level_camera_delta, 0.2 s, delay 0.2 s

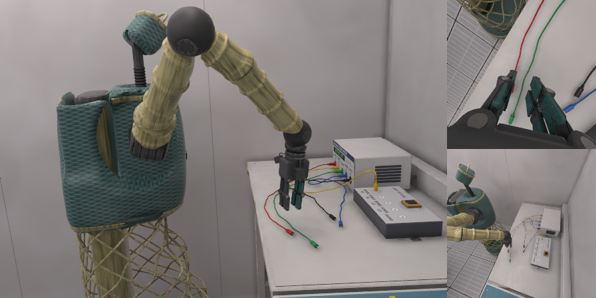R 190 499 1282, -10 99 5, 95 8 31, 30. Base. Camera 1441, -1 24 97, 100 5 0

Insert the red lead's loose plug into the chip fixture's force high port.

R482549483496491490500 B500500500
